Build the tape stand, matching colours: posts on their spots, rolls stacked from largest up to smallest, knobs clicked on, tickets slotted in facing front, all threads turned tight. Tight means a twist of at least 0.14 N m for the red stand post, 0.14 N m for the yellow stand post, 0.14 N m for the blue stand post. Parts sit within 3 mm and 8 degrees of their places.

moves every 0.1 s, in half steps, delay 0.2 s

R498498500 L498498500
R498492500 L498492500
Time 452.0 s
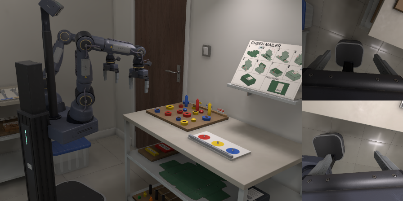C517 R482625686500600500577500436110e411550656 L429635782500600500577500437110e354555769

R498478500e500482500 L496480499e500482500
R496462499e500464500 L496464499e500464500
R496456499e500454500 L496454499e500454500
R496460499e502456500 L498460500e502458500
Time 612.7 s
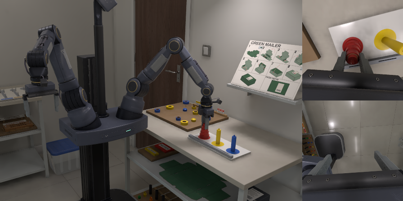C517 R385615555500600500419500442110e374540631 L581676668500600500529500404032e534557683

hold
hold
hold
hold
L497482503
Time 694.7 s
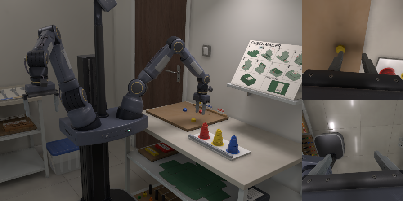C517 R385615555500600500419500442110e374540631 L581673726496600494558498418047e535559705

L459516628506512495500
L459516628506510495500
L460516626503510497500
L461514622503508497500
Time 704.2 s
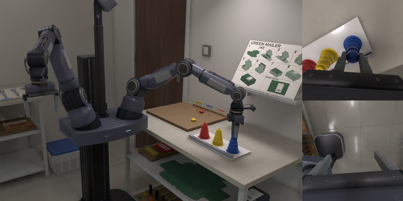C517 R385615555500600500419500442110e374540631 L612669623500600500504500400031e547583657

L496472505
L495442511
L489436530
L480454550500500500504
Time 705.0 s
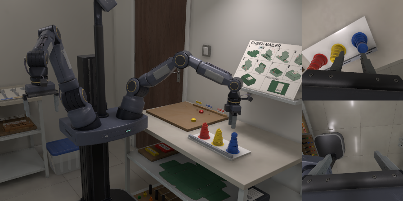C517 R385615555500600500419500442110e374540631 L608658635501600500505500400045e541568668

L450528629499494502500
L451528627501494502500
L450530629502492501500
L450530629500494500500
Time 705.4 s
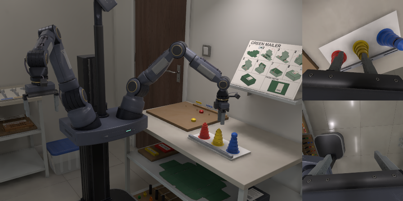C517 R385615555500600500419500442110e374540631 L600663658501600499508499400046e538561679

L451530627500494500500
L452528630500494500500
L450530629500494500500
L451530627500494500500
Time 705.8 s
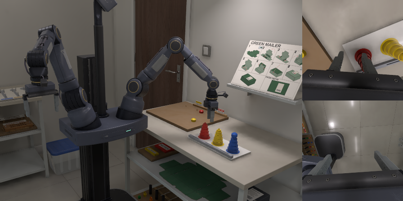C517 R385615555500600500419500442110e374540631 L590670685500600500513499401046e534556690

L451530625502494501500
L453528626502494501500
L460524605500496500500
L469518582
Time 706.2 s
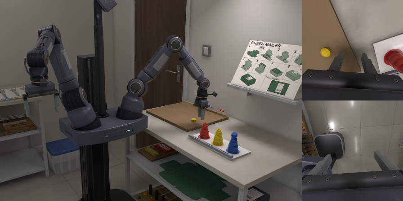C517 R385615555500600500419500442110e374540631 L580676711500600500518500402046e533556701

L482510545500498500500
L492504519
hold
hold
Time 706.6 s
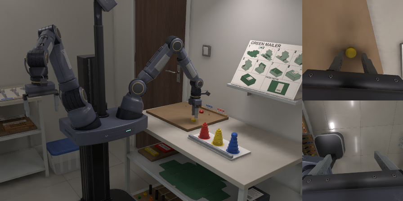C517 R385615555500600500419500442110e374540631 L574680729500600500520500402046e534558708

hold
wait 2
L499498498
hold
hold
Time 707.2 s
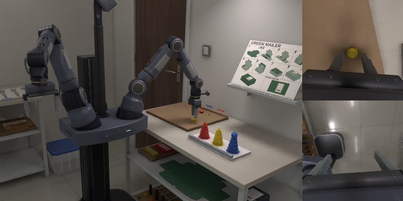C517 R385615555500600500419500442110e374540631 L574681729500600500520500402046e534558708

hold
L498516501
L495534503
L493542502
L496534501500500500474
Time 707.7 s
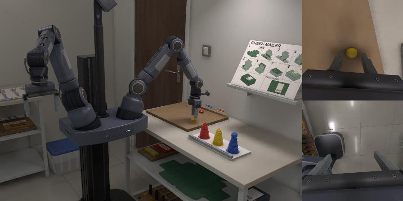C517 R385615555500600500419500442110e374540631 L574681728501600500520500402046e535559708

L498518499
hold
hold
L498500501
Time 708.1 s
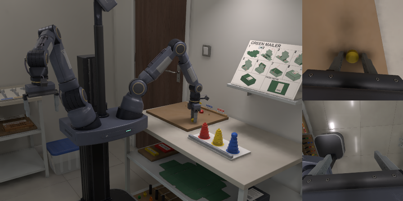C517 R385615555500600500419500442110e374540631 L574688729500600500520500402046e539563709

hold
L498496499
L500470494
L505442483
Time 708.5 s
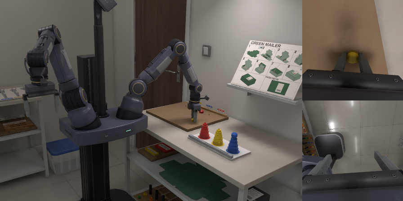C517 R385615555500600500419500442110e374540631 L574688729500600500520500402030e539563709

L514430454500504500500
L521438425500506500500
L529450398500508500500
L534458381500510500500
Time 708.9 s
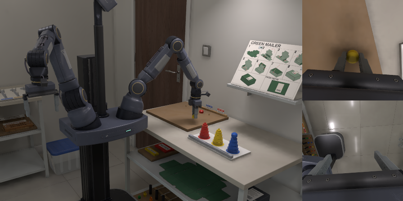C517 R385615555500600500419500442110e374540631 L575679724500600500519500402030e533557706

L535462373500512500500
L535464373500512500500
L535466373500510500500
L537470373500510500500
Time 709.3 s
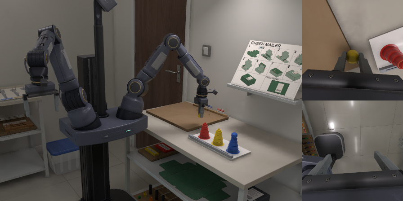C517 R385615555500600500419500442110e374540631 L581670701500600500513500401030e530553698

L536480375498512499500
L535488373498512499500
L535494373498512499500
L533498376500512500500
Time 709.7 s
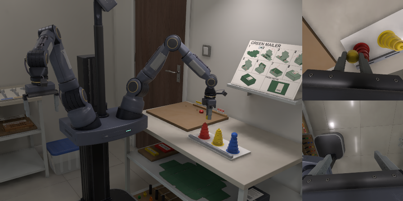C517 R385615555500600500419500442110e374540631 L589664675500600500505500400030e531554688

L529502398
L521504425
L510502461498502499500
L502500486
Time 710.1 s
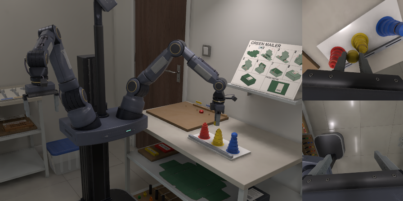C517 R385615555500600500419500442110e374540631 L595664650500600501497501400030e537561676

hold
hold
hold
hold
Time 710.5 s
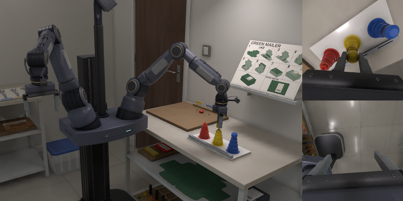C517 R385615555500600500419500442110e374540631 L597665645500600500496500400030e538563673

L499498504
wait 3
L499508502
L499516502
L499520502
L498518501
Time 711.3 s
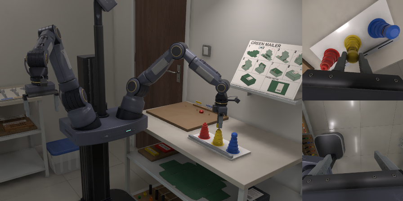C517 R385615555500600500419500442110e374540631 L597665645500600500496500400030e538563673

L498518501
L498520501
L498528501
L498534501
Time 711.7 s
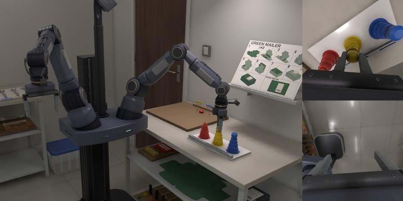C517 R385615555500600500419500442110e374540631 L597668645500600500496500400030e539564672

L498534501
hold
hold
hold
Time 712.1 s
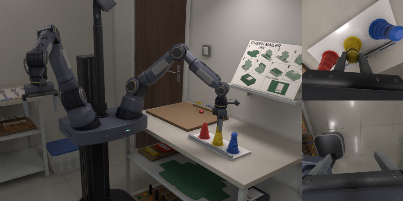C517 R384616555500600500419500442110e374540631 L597669645501600499497499400030e540565672

L498520501
L498508501
L498500501
L498494501
L498494501500500500500
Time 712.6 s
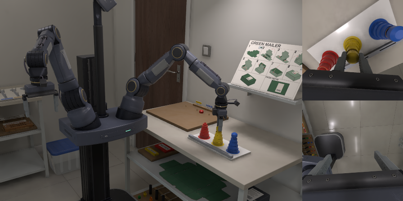C517 R384616555500600500419500442110e374541631 L597669645500600500497500400030e540565672

hold
hold
hold
L498498501
hold
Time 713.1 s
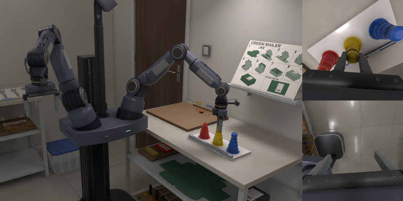C517 R385615555500600500419500442110e374541631 L597669645500600500497500400030e539564672

hold
hold
L498498501500500500512
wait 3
L499496502
L499476504
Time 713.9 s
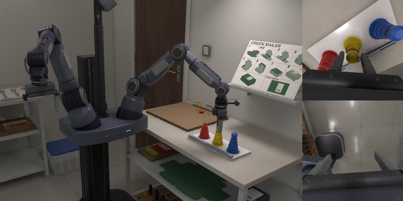C517 R385615555500600500419500442110e374540631 L597669645500600499497500400042e539564672

L499448510
L498444533
L496464561500498500504
L495490599502492501500
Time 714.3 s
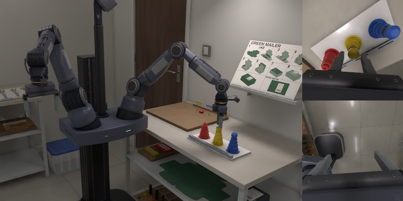C517 R385615555500600500419500442110e374540631 L597662646500600499497499400042e538562674

L494508622502486501500
L496518637500484500500
L494522636500484500500
L494524636500484500500
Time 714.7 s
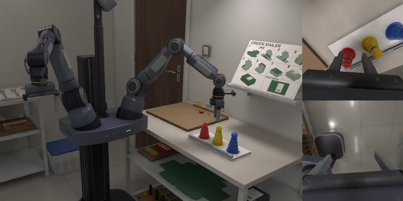C517 R385615555500600500419500442110e374540631 L596661667500600500503500400046e535557683

L493524634500484500500
L494522636500484500500
L494524636500484500500
L494524638500484500500
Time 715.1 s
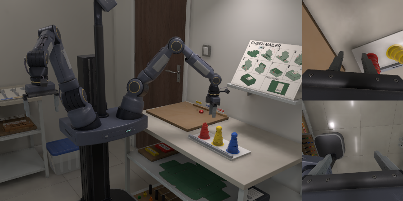C517 R385615555500600500419500442110e374540631 L596666695500600500515500401046e535557693

L493524640500484500500
L494524636500484500500
L494524636500484500500
L495524634500484500500
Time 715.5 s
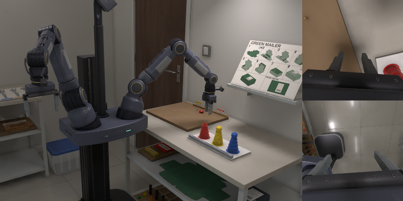C517 R385615555500600500419500442110e374540631 L595671723500600499526499403046e539561702

L494524636502484501500
L493524634502484499500
L493522632501484498500
L493518613501488498500
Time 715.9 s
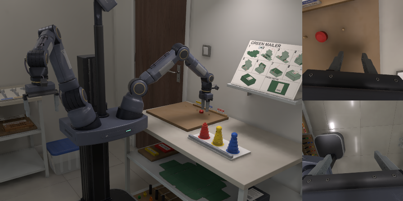C517 R385615555500600500419500442110e374540631 L595677751499600500537500407046e544570713

L495514584
L498508548
L499502518500500500500
hold
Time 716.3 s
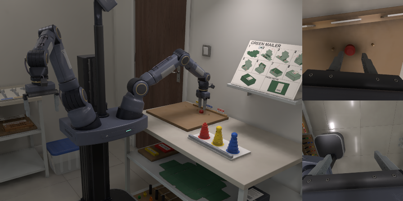C517 R385615555500600500419500442110e374540631 L594680772500600500543500410046e547580724

hold
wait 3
L499498498
hold
L499498498
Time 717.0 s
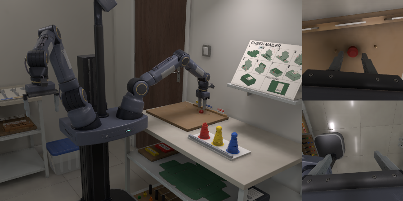C517 R385615555500600500419500442110e374540631 L594681773500600500543500410046e547582726

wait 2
L496516499
L496532499
L496540499
L498532499500500500474
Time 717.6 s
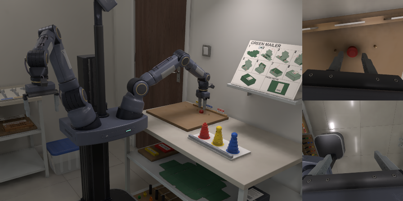C517 R385615555500600500419500442110e374540631 L594681773500600500543500410046e547582726

L498518499
hold
hold
L498498501
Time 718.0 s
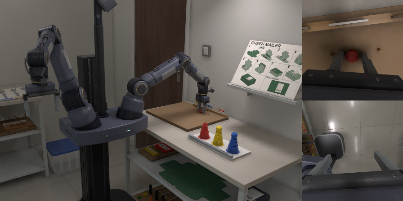C517 R385615555500600500419500442110e374540631 L594688772500600500543500410046e549586727

hold
L498494499
L498472493
L496446484
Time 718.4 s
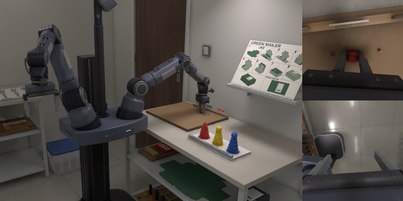C517 R385615555500600500419500442110e374540631 L594688773500600500543500410030e549586727

L493438460
L491444433500502500500
L488458402500504500500
L487470385500504500500
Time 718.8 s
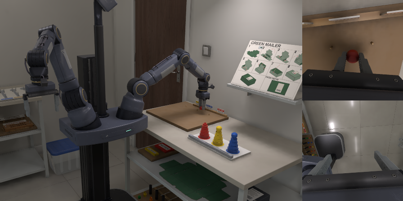C517 R385615555500600500419500442110e374540631 L593679767500600500543500410030e546579724

L485476376500506500500
L486478374500506500500
L483478376500506500500
L485478378500506500500
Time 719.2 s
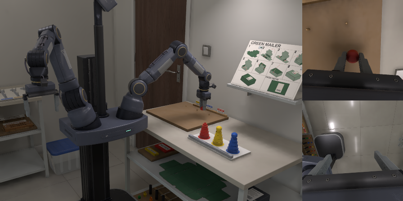C517 R385615555500600500419500442110e374540631 L591673744501600500539500408030e541566712

L485478376499506502500
L486478374499506502500
L484478374500506500500
L483478376498506499500
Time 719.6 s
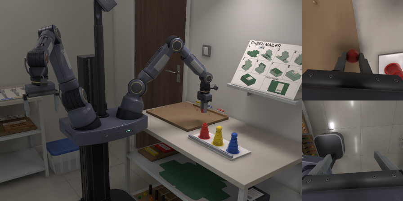C517 R385615555500600500419500442110e374540631 L587669718500600500536500407030e534557702

L485478378498506499500
L485480378500506500500
L485486378500506500500
L486492383500506500500
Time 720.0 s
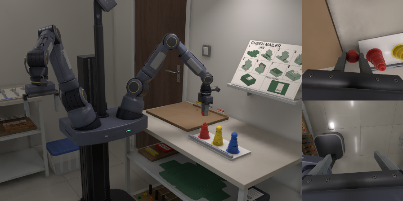C517 R385615555500600500419500442110e374540631 L584665692500600500532500405030e528552696

L487500404
L490504430
L495504463
hold
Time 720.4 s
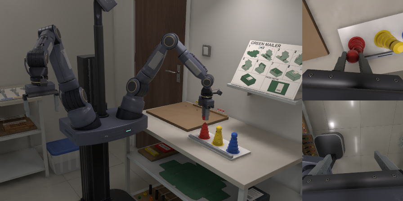C517 R385615555500600500419500442110e374540631 L581664669500600501529501404030e527551687

hold
hold
hold
hold
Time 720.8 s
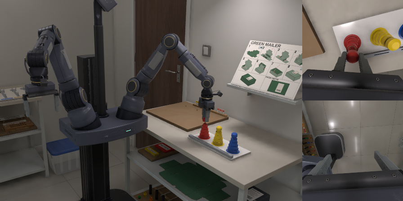C517 R385615555500600500419500442110e374540631 L581664667500600500529500404030e527551686

L499500504
hold
L499498504
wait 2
L499508502
L499516502
L499520502
